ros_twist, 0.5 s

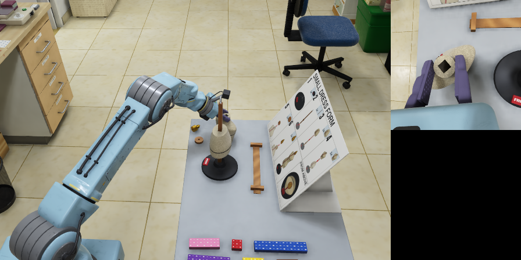R 686 -391 117, 13 -75 -65, -99 -17 0, 31. Base. Camera -355 -374 971, 75 7 -66, 7 -100 -3

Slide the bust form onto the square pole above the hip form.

twist: {linear: {x: -0.010, y: 0.013, z: 0.062}, angular: {x: 0.00, y: 0.00, z: 0.43}}
gripper: {position: 0.000}
cmd_vel: {linear: {x: 0.000, y: 0.000}, angular: {z: 0.000}}
